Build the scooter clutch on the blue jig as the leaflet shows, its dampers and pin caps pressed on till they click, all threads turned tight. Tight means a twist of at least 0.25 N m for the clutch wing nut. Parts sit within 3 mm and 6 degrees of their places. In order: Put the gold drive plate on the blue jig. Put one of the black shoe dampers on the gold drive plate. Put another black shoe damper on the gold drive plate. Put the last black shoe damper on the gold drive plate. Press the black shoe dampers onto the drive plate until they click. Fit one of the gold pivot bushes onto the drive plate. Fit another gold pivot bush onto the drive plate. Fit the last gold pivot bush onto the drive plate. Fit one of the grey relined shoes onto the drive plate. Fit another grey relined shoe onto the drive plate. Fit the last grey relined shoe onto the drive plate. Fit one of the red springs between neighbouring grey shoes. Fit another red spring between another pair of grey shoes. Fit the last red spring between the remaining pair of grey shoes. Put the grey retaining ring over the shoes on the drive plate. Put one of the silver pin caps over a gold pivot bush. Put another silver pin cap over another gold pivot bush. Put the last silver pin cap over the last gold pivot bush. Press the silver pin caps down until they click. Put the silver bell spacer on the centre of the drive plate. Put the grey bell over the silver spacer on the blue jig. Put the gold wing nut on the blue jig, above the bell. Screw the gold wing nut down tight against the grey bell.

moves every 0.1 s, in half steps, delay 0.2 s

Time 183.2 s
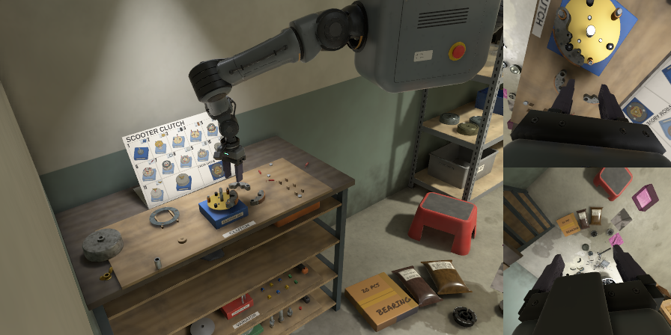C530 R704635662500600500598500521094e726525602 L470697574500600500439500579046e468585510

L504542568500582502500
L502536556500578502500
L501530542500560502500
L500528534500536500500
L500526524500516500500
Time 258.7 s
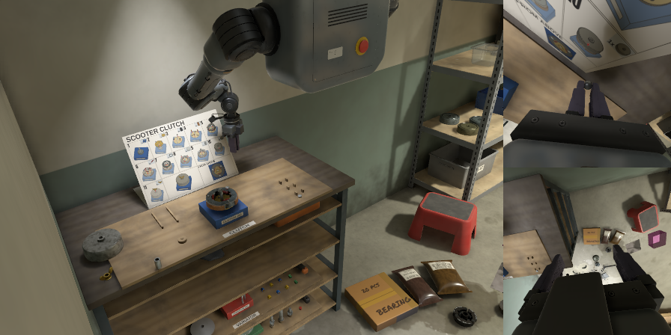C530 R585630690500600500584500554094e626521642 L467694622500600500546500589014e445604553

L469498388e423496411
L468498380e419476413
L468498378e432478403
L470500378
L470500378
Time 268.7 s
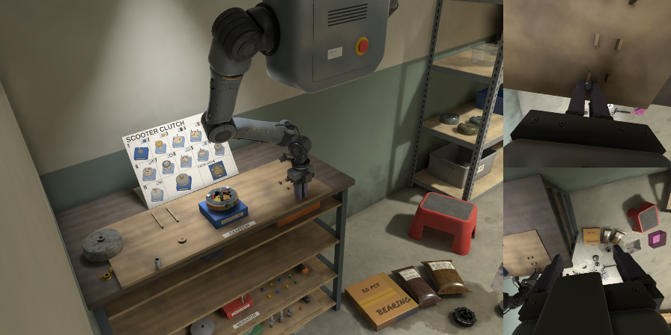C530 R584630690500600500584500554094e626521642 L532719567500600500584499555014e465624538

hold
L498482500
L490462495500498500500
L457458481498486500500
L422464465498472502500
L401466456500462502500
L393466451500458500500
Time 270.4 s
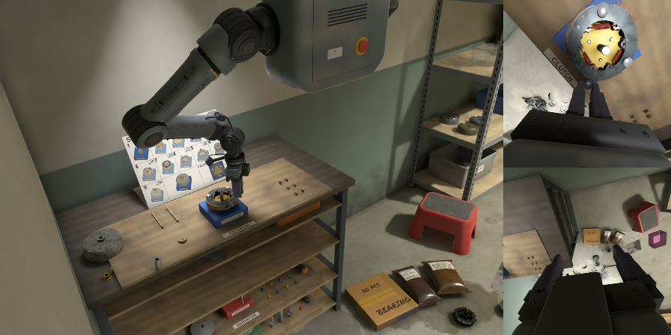C530 R584630690500600500584500554094e626521642 L471694540500600500516500599014e419598488

L488506495
hold
L500500500
hold
hold
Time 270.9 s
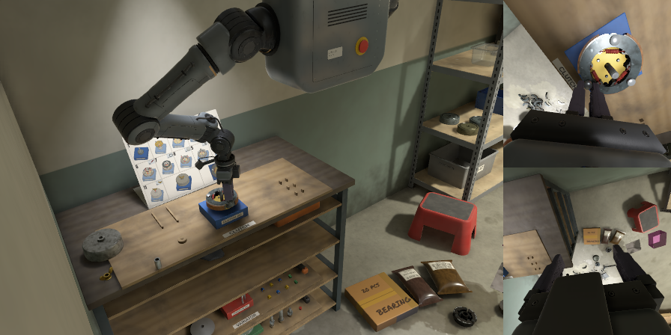C530 R584630690500600500584500554094e626521642 L466694538500600500513500599014e418595486

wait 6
L502500500
hold
hold
hold
L502502500
L502504500
L502506500
L500508500
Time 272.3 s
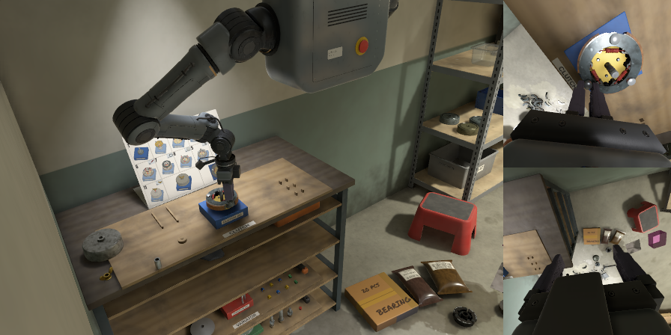C530 R584630690500600500584500554094e626521642 L467695538500600500513500599014e418596486

L500508500
L500508500
L500508500
L500508500
L500500500
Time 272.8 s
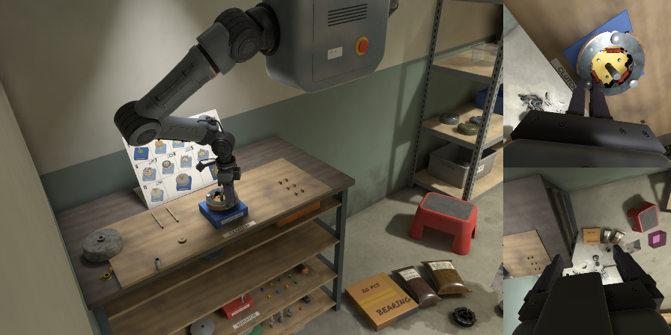C530 R584630690500600500584500554094e626520642 L467697538500600500513500599014e419597486

hold
hold
hold
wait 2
L500490500
L500484500
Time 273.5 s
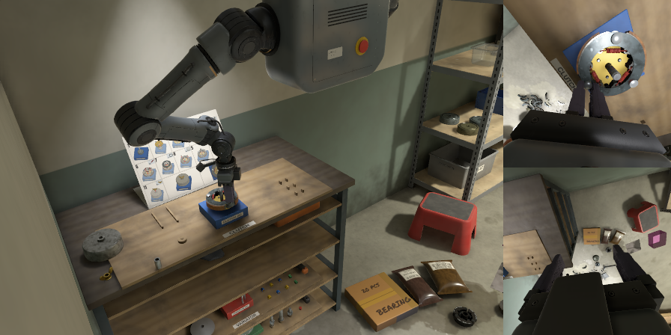C530 R584630690500600500584500554094e626521642 L467696538500600500513500599014e419597486

L498488500
hold
hold
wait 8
L500504500
L500508500
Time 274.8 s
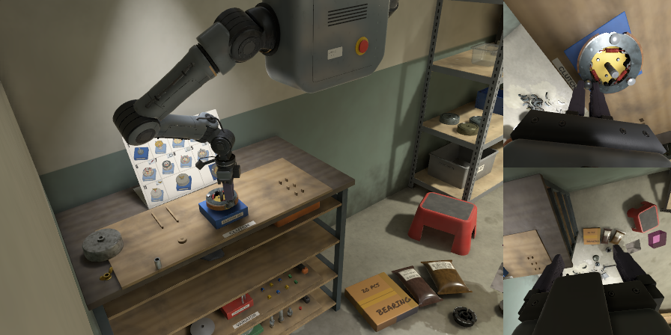C530 R584630690500600500584500554094e626521642 L467694538500600500513500599014e418596486

L500510500
L500510498
L500512498
L500510500
hold
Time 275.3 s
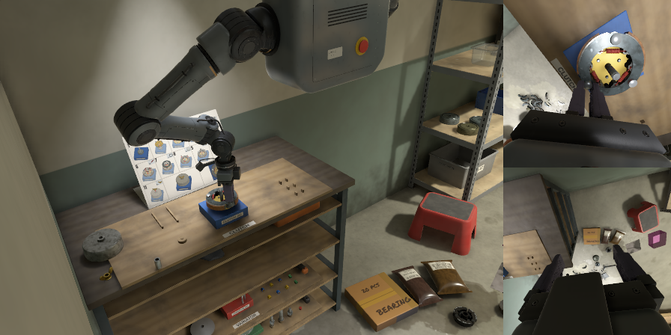C530 R584630690500600500584500554094e626521642 L466697538500600500513500599014e419597486

hold
hold
L500500500500500500510
L500500500500500500508
hold
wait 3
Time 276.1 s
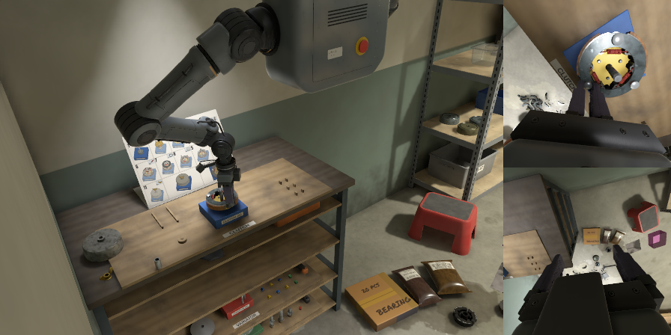C530 R584630690500600500584500554094e626521642 L466697538500600500513500599022e419597486

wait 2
L497490512500494500500
L494482526500486500540
L491482542500476500540
L489486549500472500540
L492498538498480500540
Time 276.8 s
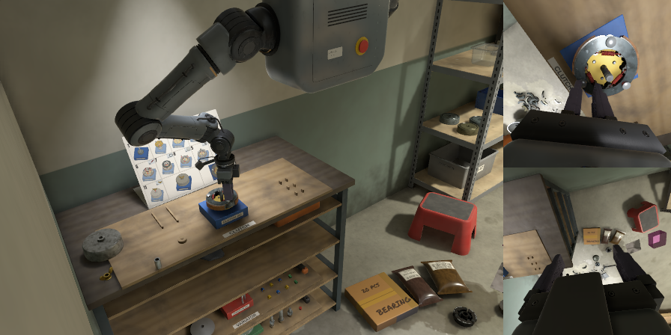C530 R584630690500600500584500554094e626521642 L465694545500600500500500600022e419598489

L495510518498490500540
L498510506500498500535
hold
hold
hold
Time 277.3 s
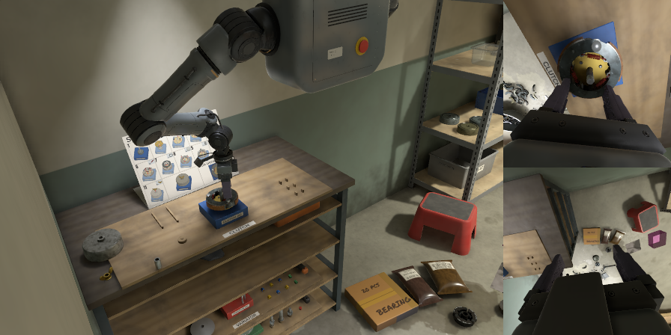C530 R584630690500600500584500554094e626521642 L464695548500600500493500600072e420600493

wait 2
L500502500
L500506500
L502510500
L502512500
L502514500
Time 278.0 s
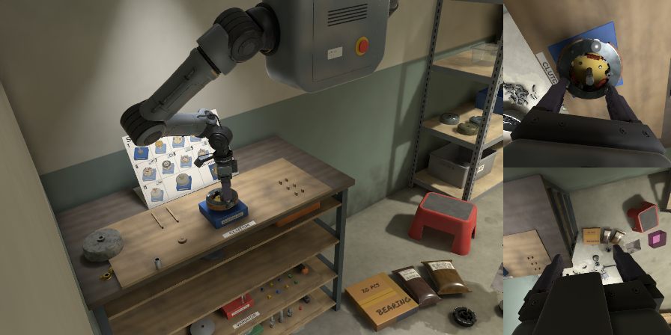C530 R584630690500600500584500554094e626520642 L464696548500600500493500600074e420600493

L502520500
L502524500
L502528500
L502500500
hold
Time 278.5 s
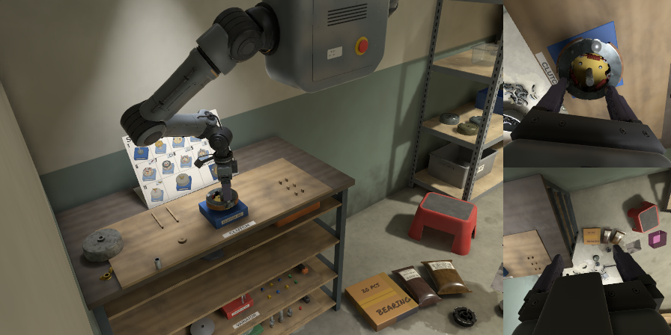C530 R584631690500600500584500554094e626520642 L464697548500600500493500600074e420601493

hold
hold
hold
hold
L496490500500502502500
L492480501500510502500
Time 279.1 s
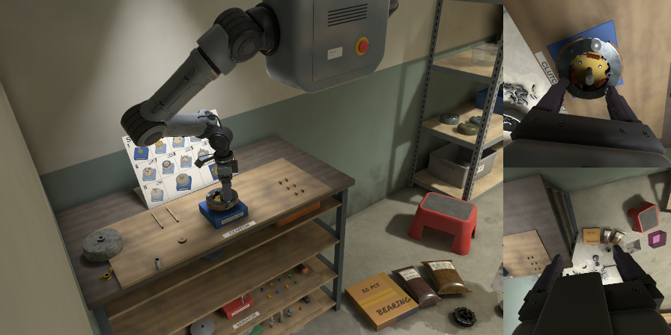C530 R584630690500600500584500554094e626521642 L464696549500600500494500600074e420601493

L488484507500532500500
L485496509500556500500
L481504509500572500500
L477506511500578500500
L475504512500576500500
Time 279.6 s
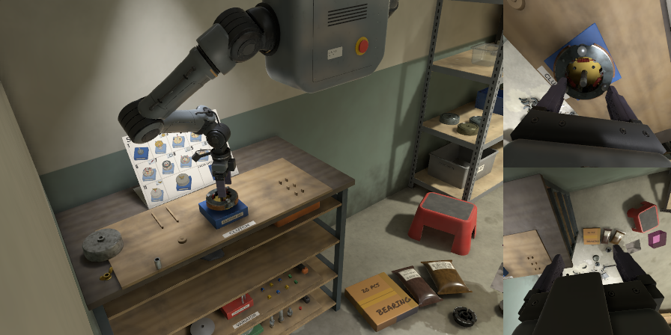C530 R584630690500600500584500554094e626521642 L461694550500600500531500595074e418598494

L479504511500570500500
L486504507500556500500
L490504503500542500500
L492502503500526500500
L492502503500514500500
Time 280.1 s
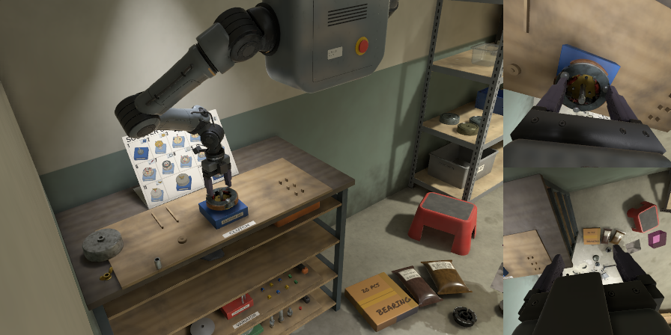C530 R584630690500600500584500554094e626521642 L455695553500600500580500559074e416595496

L496502502500506500500
hold
hold
L502502500
L500506500
L500510500
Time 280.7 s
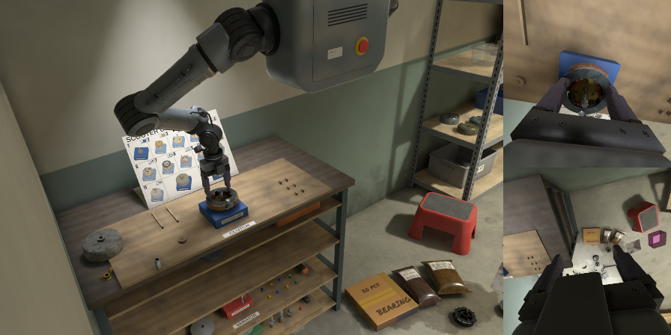C530 R584630690500600500584500554094e626521642 L455696553500600500583500556074e416595497

L500512500
L500516500
L500520500
L500524500
L500528500
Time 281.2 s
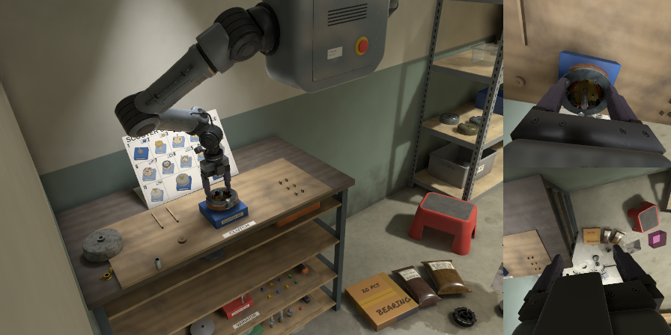C530 R584630690500600500584500554094e626520642 L455696553499600500583501556074e416595497

L502500502500500500500
L502500500
hold
hold
hold
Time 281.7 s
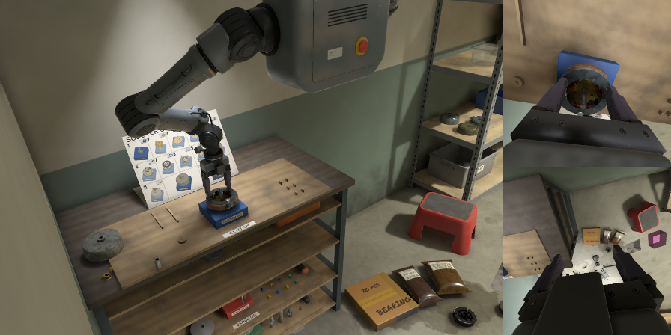C530 R584630690500600500584500554094e626521642 L455696553500600500583500556074e416596497

hold
L498484498
L496466496
L487450483
L476450462500498500460
L460476435500492500500
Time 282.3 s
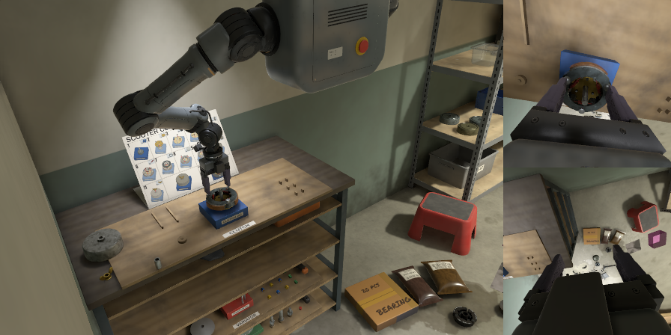C530 R584630690500600500584500554094e626521642 L454691552500600500583500556074e414592495

L447506414500486500500
L442522404500486500500
L442526406500488500500
L442528408500488500500
L442530408500486500500
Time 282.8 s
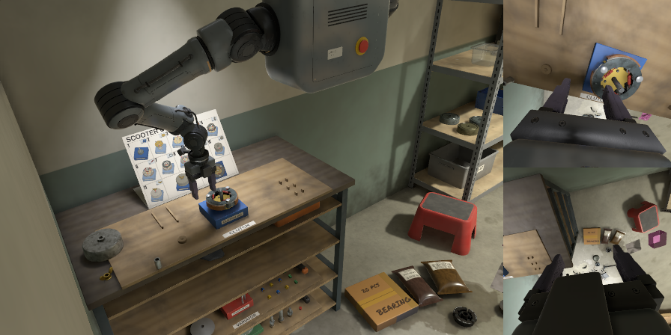C530 R584630690500600500584500554094e626521642 L442690532500600500577500563047e412577474

L442528406500486500500
L442528406500488500500
L442528406500488500500
L442528408502488500500
L446528410502486500500
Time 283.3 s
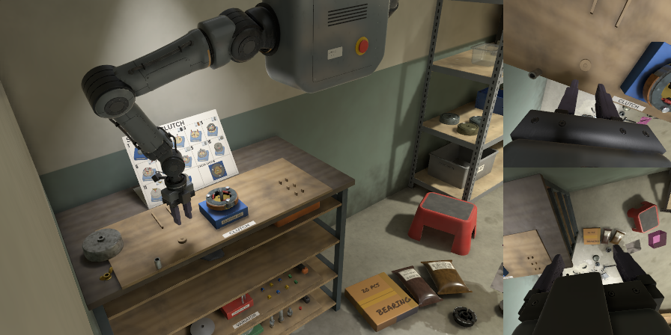C530 R584630690500600500584500554094e626521642 L424698504500600499568501573034e414565464

L449528419500486500500
L460526435500490500500
L471520454
L482518469
L489516483
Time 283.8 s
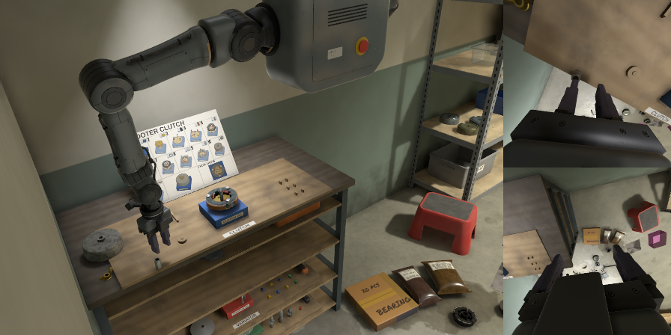C530 R584630690500600500584500554094e626521642 L412705484500600500561500580034e415563461

L496510494
hold
hold
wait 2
L500500500
hold
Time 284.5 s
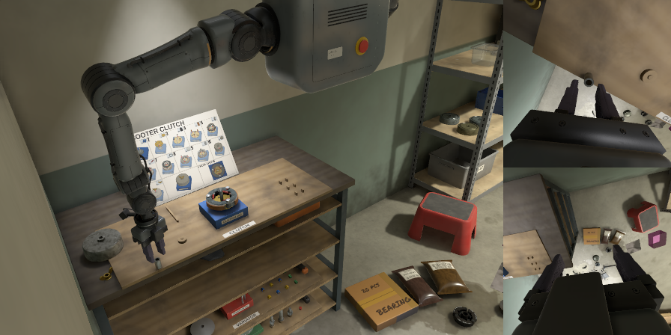C530 R584630690500600500584500554094e626521642 L410708482500600500561500579034e415565462

hold
L502512502
L502524504
L502528502
L500522500
L500512500
hold
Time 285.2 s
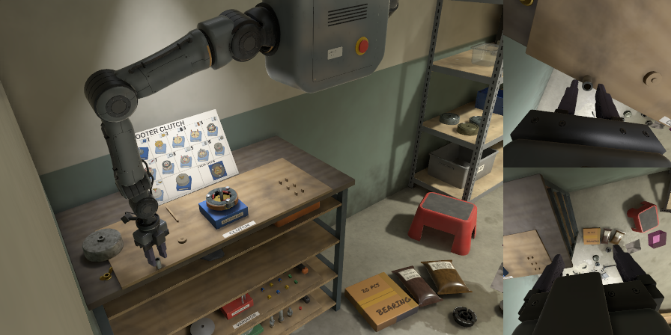C530 R584630690500600500584500554094e626521642 L410713482500600500561500579034e415570463

hold
L498500498498500500466
hold
L500500502
hold
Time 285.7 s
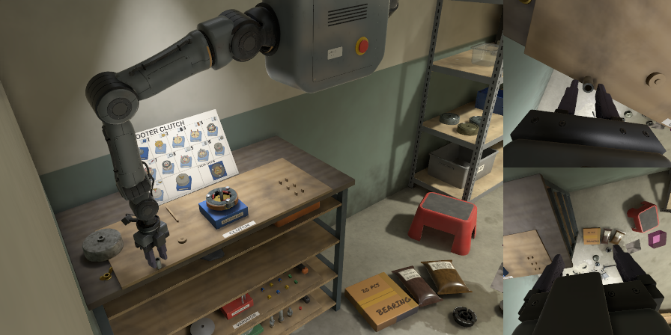C530 R584630690500600500584500554094e626521642 L410713482500600499561500579034e415570463

hold
hold
hold
hold
L500480500
L506462506
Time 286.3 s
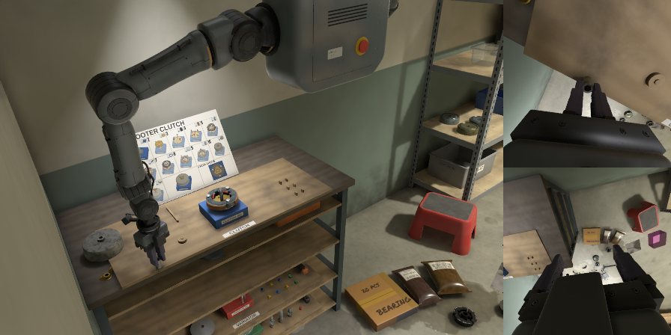C530 R584630690500600500584500554094e626521642 L410713482500600499561500579019e415570463

L524458534
L548460563
L561462584
L565462588
L568462591
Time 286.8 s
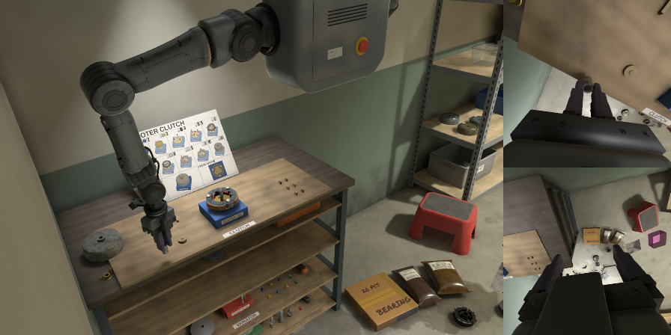C530 R584630690500600500584500554094e626521642 L421702497500600499561501579019e414564462

L568460593
L566462592e492530530
L566462590e491538540
L568462593
L568462591
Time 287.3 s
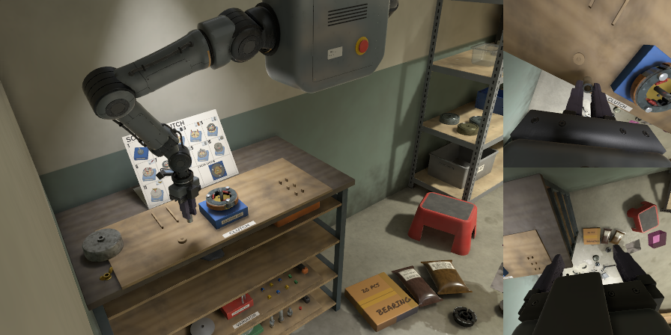C530 R584630690500600500584500554094e626520642 L438692519500600500561500579019e413571469

L565464588500498500500
L561466584
L552474569
L539484553
L526496534
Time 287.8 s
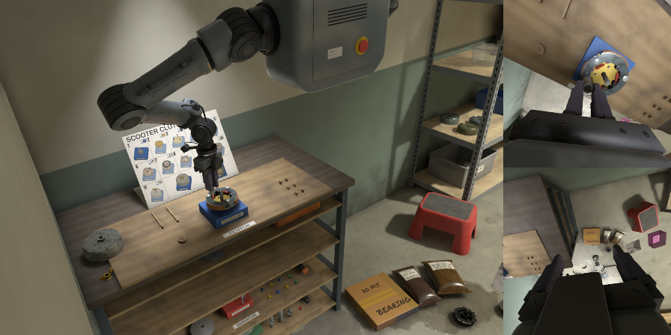C530 R584630690500600500584500554094e626520642 L455682542500600500560500580019e413586486

L517504521
hold
hold
hold
L500500500
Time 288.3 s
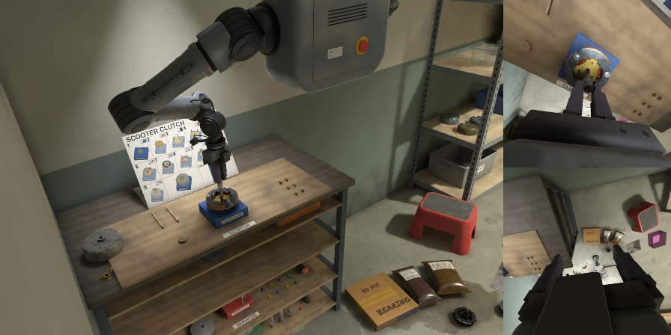C530 R584630690500600500584500554094e626520642 L459682547500600500560500580019e414591493

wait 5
L500502500
L500504500
L500508500
L500510500
L500510500
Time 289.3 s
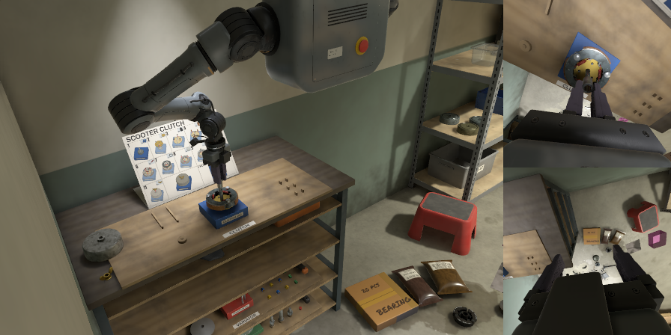C530 R584630690500600500584500554094e626520642 L459683547500600500560500580019e414591493

L500510500
L500510500
L500510500
L500510500
L500510500
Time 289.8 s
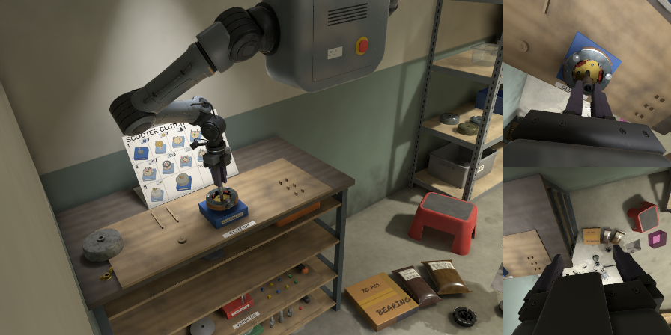C530 R584630690500600500584500554094e626520642 L459686547500600500560500580019e415592493

L500510500
L500512500
L500512500
L500510500
L500508500
